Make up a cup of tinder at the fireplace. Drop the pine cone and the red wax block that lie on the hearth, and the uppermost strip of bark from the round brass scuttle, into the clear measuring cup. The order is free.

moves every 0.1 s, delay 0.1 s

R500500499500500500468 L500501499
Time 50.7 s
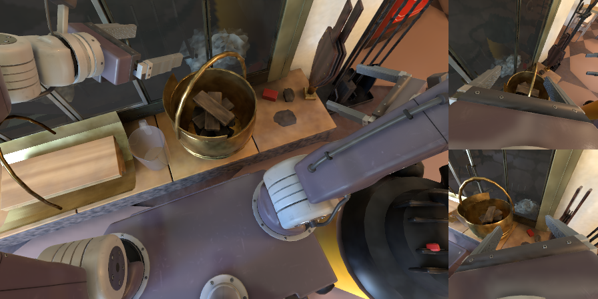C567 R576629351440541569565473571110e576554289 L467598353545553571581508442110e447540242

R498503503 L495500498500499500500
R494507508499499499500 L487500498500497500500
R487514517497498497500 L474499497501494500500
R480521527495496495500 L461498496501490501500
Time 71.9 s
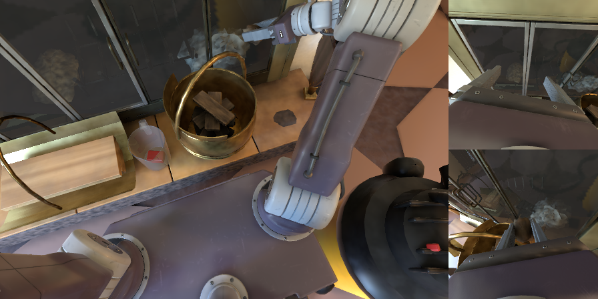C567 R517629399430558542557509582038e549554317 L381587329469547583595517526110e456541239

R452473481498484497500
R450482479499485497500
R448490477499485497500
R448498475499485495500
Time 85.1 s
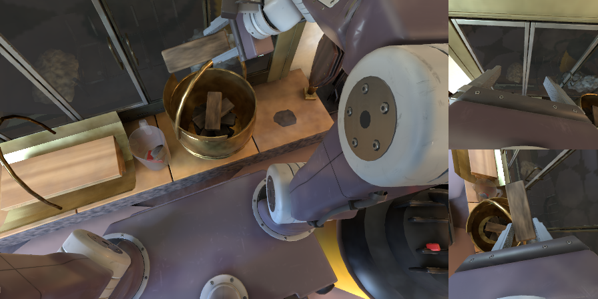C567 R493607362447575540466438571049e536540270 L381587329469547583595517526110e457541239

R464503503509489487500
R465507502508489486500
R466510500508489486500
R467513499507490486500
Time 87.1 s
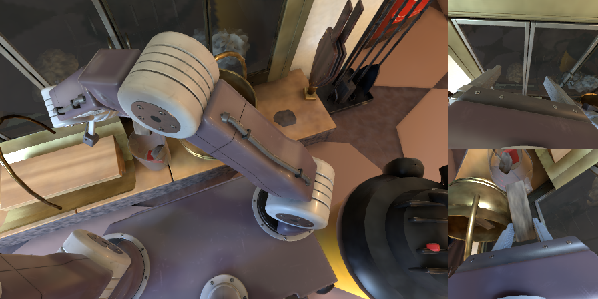C567 R441649353510580559401500517049e487561293 L381587329469547583595517526110e457541239

hold
hold
hold
hold
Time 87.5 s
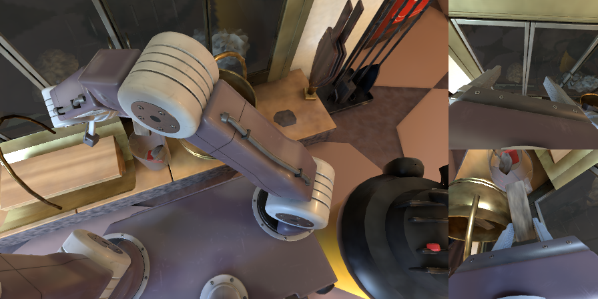C567 R441649353510580559401500517049e487561293 L381587329469547583595517526110e457541239

hold
R501501499
hold
hold
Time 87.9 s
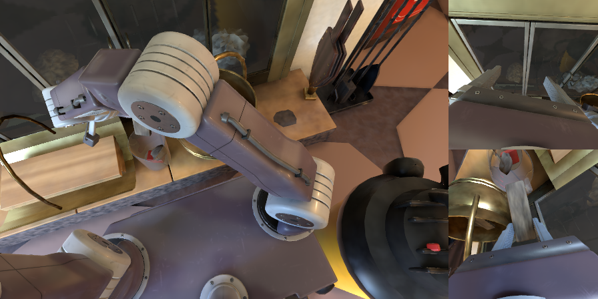C567 R442649353510580559401500517049e487561293 L381587329469547583595517526110e457541239

hold
R499507497501500499500
R498514495
R497525492
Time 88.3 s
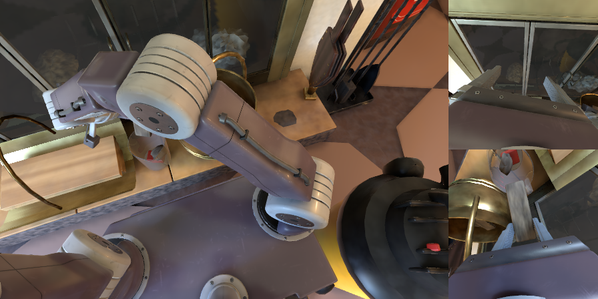C567 R441651353510580559401500517049e487561293 L381587329469547583595517526110e457541239

R496533490501500500500
R497536490
R497534491
R497528492
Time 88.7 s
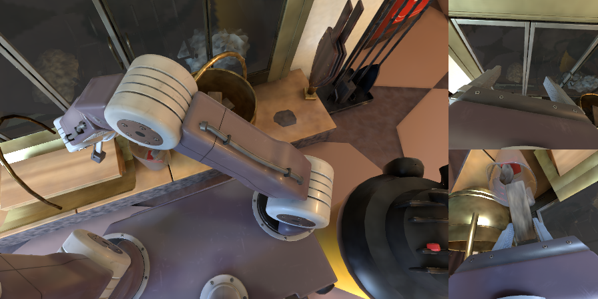C567 R440664349511579560401500517049e481568292 L381587329469547583595517526110e457541239

R498521494
R499513496
R500507497500500500518
R500503498
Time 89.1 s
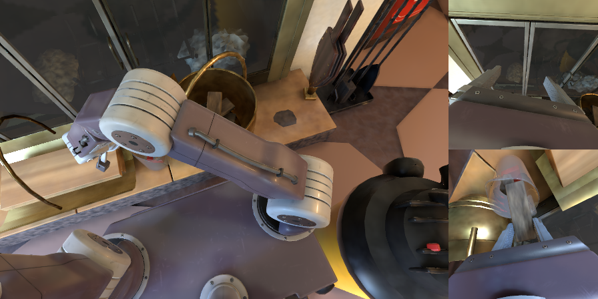C567 R439672347510579560401500517049e477573292 L381587329469547583595517526110e457541239

hold
hold
R501501499
hold
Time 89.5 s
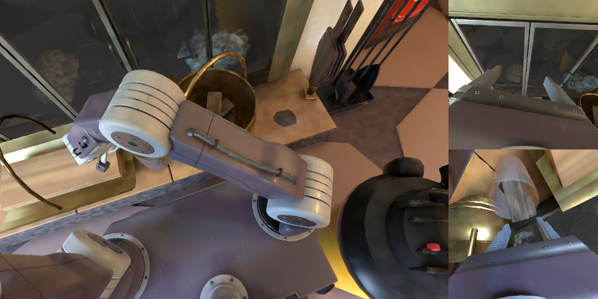C567 R439672347511579560401500517067e477574292 L381587329469547583595517526110e457541239

hold
R500498498
R500494496
R499486492
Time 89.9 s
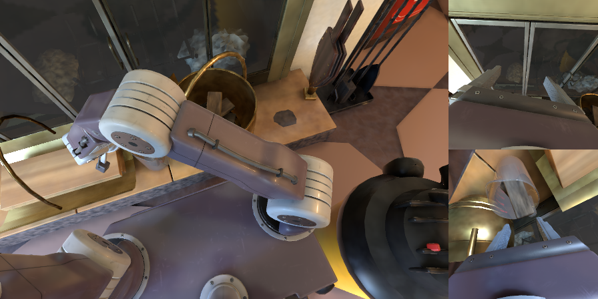C567 R439672347510579560401500517067e477573292 L381587329469547583595517526110e457541239

R499477488500500500540
R500469483500500500540
R501464480500501500540
R502463478500500499534
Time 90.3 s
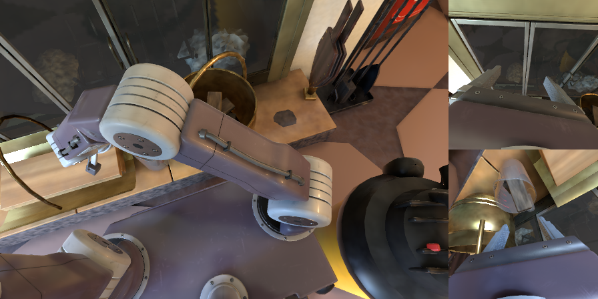C567 R438661341510579560401500517091e480567288 L381587329469547583595517526110e457541239

R504465477500500499500
R504471480
R503477484
R502486490
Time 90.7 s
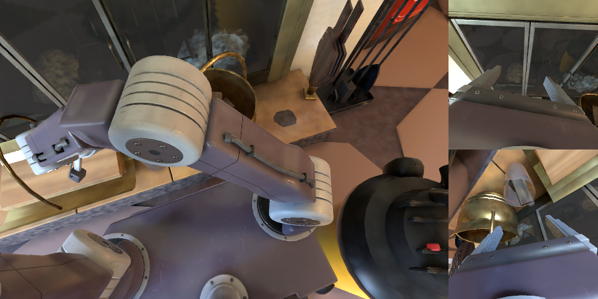C567 R439646333510579560401500517110e487559283 L381587330469547583595517526110e457541239

R501494495
R500499498
hold
hold
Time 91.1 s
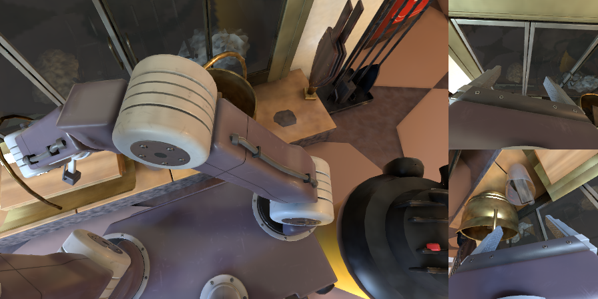C567 R440643331510579560401500517110e488558281 L381587330469547583595517526110e457541239

hold
hold
hold
hold
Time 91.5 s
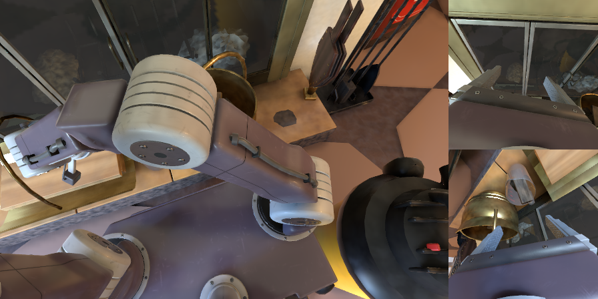C567 R440643331511579560401500517110e488558281 L381587330469547583595517526110e457541239

hold
hold
hold
hold
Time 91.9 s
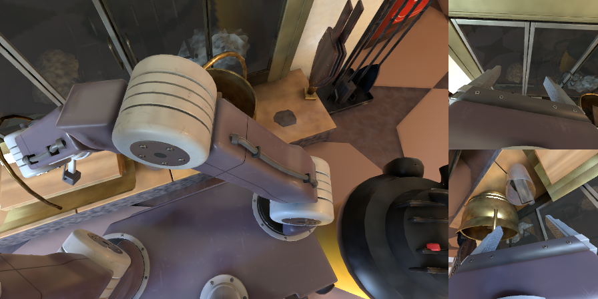C567 R440643331511579560401500517110e488558281 L381587330469547583595517526110e457541239

hold
hold
hold
hold
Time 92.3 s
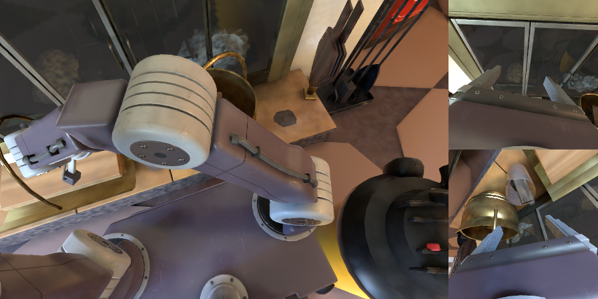C567 R440643331511579560401500517110e488558281 L381587330469547583595517526110e457541239

hold
hold
hold
hold
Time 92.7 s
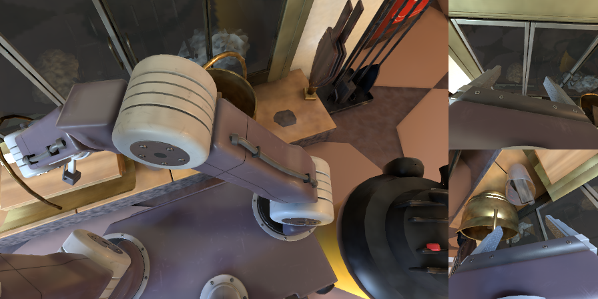C567 R440643331511579560401500517110e488558281 L381587330469547583595517526110e457541239

done
